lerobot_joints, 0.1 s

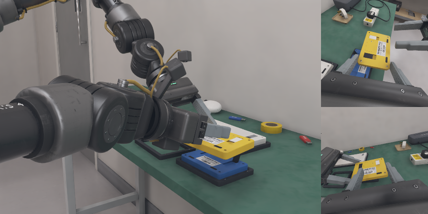R joints 78 0 -90 79 -12 -28 -94, 642 228 138, 57 76 -30, 80 -60 -1, 63. L joints -51 131 18 111 3 -5 -77, 608 323 105, 62 -44 -65, -61 -79 -4, 90. Torso joints 589. Camera 685 -364 323, -21 95 -24, 98 22 0
{"right_j1.pos": 77.7, "right_j2.pos": -0.2, "right_j3.pos": -89.7, "right_j4.pos": 79.2, "right_j5.pos": -11.6, "right_j6.pos": -28.2, "right_j7.pos": -94.1, "right_grip.pos": 58, "left_j1.pos": -51.3, "left_j2.pos": 130.5, "left_j3.pos": 18.2, "left_j4.pos": 111.3, "left_j5.pos": 2.6, "left_j6.pos": -4.7, "left_j7.pos": -76.8, "left_grip.pos": 82, "t1.pos": 589.5}

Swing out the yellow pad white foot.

{"right_j1.pos": 77.5, "right_j2.pos": -2.4, "right_j3.pos": -89.9, "right_j4.pos": 74.9, "right_j5.pos": -11.0, "right_j6.pos": -26.4, "right_j7.pos": -94.7, "right_grip.pos": 58, "left_j1.pos": -53.6, "left_j2.pos": 133.7, "left_j3.pos": 20.4, "left_j4.pos": 110.3, "left_j5.pos": 2.9, "left_j6.pos": -7.1, "left_j7.pos": -74.1, "left_grip.pos": 72, "t1.pos": 589.5}
